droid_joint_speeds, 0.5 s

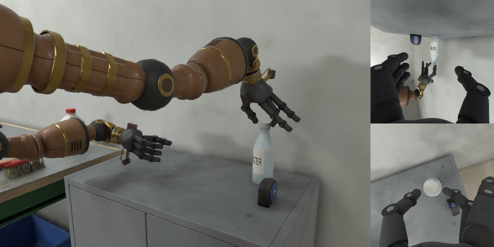R joints 69 9 37 0 -78 97, 851 -371 208, 45 -12 -88, -26 -97 0, 44, tips 0 -33 144, 23 99 132, 0 29 146, -23 99 132. L joints 36 -9 55 -111 65 7, 723 -71 106, 35 -91 -21, 93 36 0, 96, tips 0 58 145, 23 -56 146, 0 -56 146, -23 -56 146. Torso joints 838. Camera -28 -672 406, 81 55 -22, 56 -83 -1

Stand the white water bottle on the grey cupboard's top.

[0.02, 0.00, -0.07, 0.00, 0.05, 0.00, 0.59, 0.000, 0.000, 0.000, 0.000, -0.006, 0.007, 0.000, 0.000, 0.000, 0.000, -0.006, 0.007, 0.00, 0.00, 0.00, 0.00, 0.00, 0.00, 0.23, 0.000, 0.000, 0.000, 0.000, 0.000, 0.000, 0.000, 0.000, 0.000, 0.000, 0.000, 0.000, 0.000]
